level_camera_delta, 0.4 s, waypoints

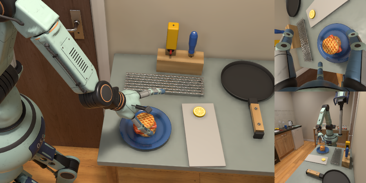R 31 910 690, 57 74 36, -62 67 -40, 142, tips 0 -83 147, 71 41 147, -70 41 147. Base. Camera 1039, 0 76 65, 100 0 0

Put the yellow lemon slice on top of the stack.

R521493509490481501497t500507500i495497500m504498500
